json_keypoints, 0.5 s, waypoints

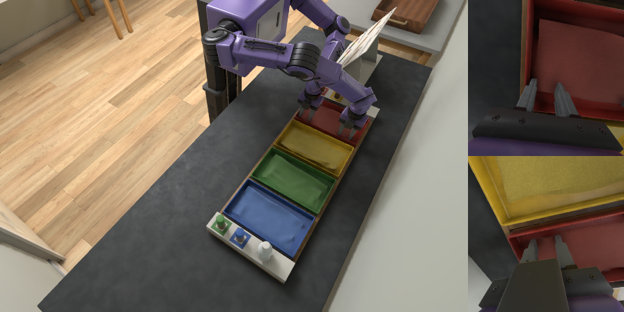R 550 -6 838, 0 0 -100, -100 4 0, 37. L 357 -1 837, -1 0 -100, 100 -4 -1, 37. Base. Camera 600 -894 1800, -33 45 -83, 82 57 -3
{"right": {"points": [550.3, -6.2, 958.3, 578.6, -7.4, 838.3, 521.8, -5.4, 838.3]}, "left": {"points": [358.1, -1.2, 957.3, 385.9, -1.9, 837.2, 329.0, 0.3, 837.5]}, "base": [0.0, 0.0, 0.000]}

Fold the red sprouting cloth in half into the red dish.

{"right": {"points": [549.2, -30.8, 1092.2, 577.9, -32.0, 972.3, 521.0, -30.0, 972.2]}, "left": {"points": [358.8, -26.3, 1091.6, 386.5, -27.0, 971.5, 329.5, -24.8, 971.8]}, "base": [0.0, 0.0, 0.001]}
